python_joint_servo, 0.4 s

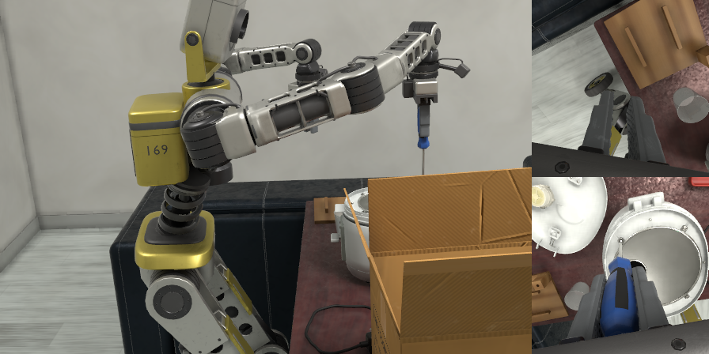R joints 104 -1 -88 54 -79 99 -118, 514 25 324, 0 0 -100, -10 -100 0, 24. L joints 96 96 -87 127 95 -98 74, 290 391 243, -1 0 -100, 69 -73 0, 15. Torso joints 396. Base. Camera 128 -1618 817, 1 94 -33, 100 -4 -7
right.servo_j([1.815, -0.010, -1.541, 0.947, -1.387, 1.730, -2.067])
right.gripper.move(0.024)
left.servo_j([1.681, 1.680, -1.513, 2.214, 1.667, -1.717, 1.299])
left.gripper.move(0.015)
torso.move(0.396)
base.move(0.000, 0.000, 0.000)

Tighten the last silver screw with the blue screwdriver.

right.servo_j([1.829, 0.021, -1.585, 1.004, -1.355, 1.684, -1.222])
right.gripper.move(0.000)
left.servo_j([1.682, 1.676, -1.512, 2.211, 1.668, -1.720, 1.301])
torso.move(0.395)
